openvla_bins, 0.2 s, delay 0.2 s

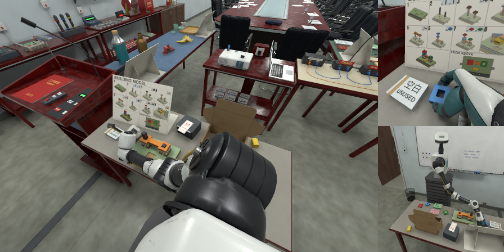R -375 56 890, -57 36 74, 37 -69 63, 44, tips 15 19 124, 23 78 125, 6 78 125, -10 41 61, -21 40 56. Base. Head -65 48. Camera 729, 0 -67 -75

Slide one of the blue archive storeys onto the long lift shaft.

128 124 123 128 128 128 77 127 123 131 128 132 130 128 132 130 128 129 127 128 129 126 128 128 128 128 128
